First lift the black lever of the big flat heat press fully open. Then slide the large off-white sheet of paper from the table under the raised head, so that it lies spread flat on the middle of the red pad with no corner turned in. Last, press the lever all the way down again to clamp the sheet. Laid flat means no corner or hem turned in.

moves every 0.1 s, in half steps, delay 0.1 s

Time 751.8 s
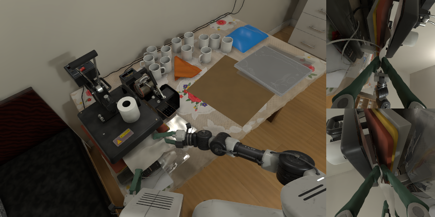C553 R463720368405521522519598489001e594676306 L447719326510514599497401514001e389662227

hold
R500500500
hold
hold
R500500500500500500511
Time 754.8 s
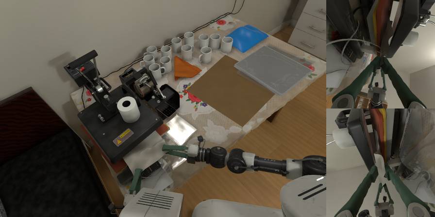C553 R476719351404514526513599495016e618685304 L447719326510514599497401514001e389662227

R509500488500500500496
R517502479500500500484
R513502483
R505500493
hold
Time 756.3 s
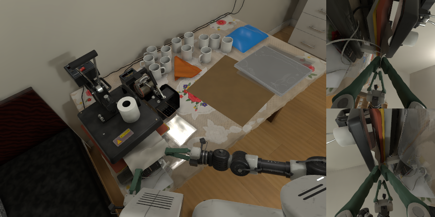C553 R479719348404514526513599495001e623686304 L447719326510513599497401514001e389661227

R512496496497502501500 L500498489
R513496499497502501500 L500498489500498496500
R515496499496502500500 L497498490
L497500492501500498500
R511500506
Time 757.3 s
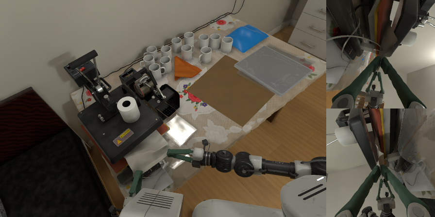C553 R481718345404513525512599491001e626687303 L448718324511512599493401513001e389661225

R507502509 L498502493
R506502507 L503502493
R504502506 L505502491
R503502503 L507502492
R501502503 L509502493
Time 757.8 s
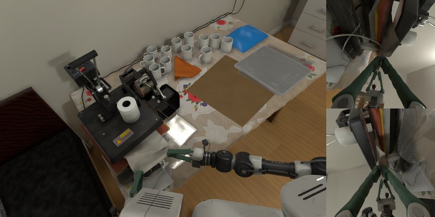C553 R481718345404514526512599491001e625687303 L449718323510512599493401513001e390663224

L508502495
R500502500
hold
R500500500
hold
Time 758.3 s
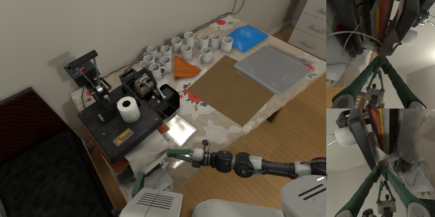C553 R481718345405514526512599491001e625687303 L451719322510512599493401513001e391664223

hold
hold
hold
hold
hold
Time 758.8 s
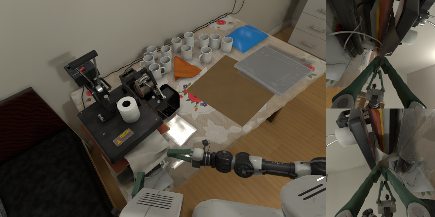C553 R481718345404514526512599491001e626687303 L451719322510512599493401513001e391664223

hold
hold
hold
hold
hold
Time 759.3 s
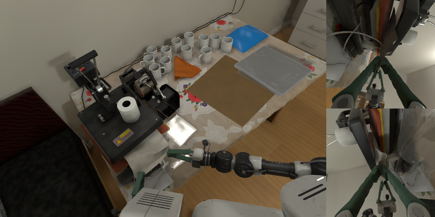C553 R481718345404514526512599491001e625687303 L451719322510512599493401513001e391664223

hold
hold
hold
hold
hold
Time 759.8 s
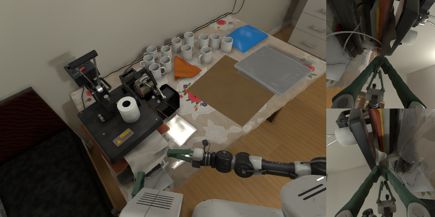C553 R481718345404514526512599491001e625687303 L451719322510512599493401513001e391664223

hold
hold
hold
hold
hold
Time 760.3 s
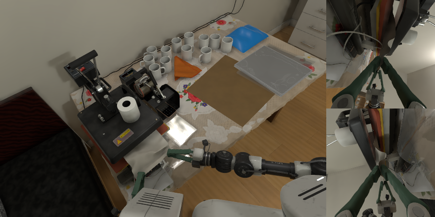C553 R481718345404514526512599491001e625687303 L451719322510512599493401513001e391664223

hold
hold
hold
hold
hold
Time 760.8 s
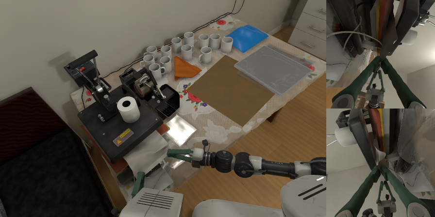C553 R481718345404514526512599491001e625687303 L451719322510512599493401513001e391664223

hold
hold
hold
R500500500500500500511
hold
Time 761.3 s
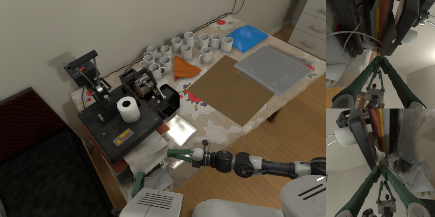C553 R481718345404514526512599491001e625687303 L451719322510512599493401513001e391664223

hold
hold
hold
hold
R500500500500500500512
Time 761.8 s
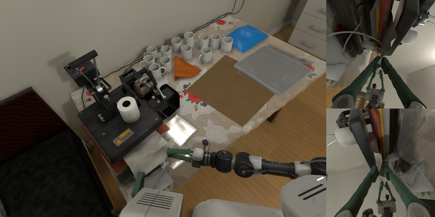C553 R481718345405514526512599491012e626687303 L450719322510512599493401513001e391663223

hold
hold
hold
hold
hold
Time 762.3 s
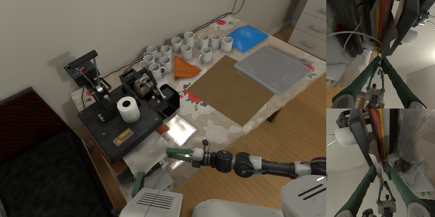C553 R481718345405514526512599491024e626687303 L450719322510512599493401513001e391663223

hold
hold
hold
hold
hold
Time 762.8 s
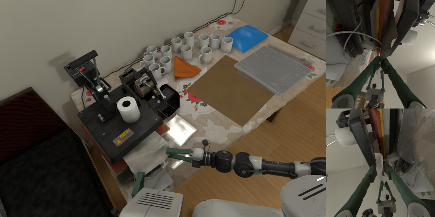C553 R481718345405514526512599491024e626687303 L450719322510512599493401513001e391663223

L500500500500500500511
hold
hold
hold
hold
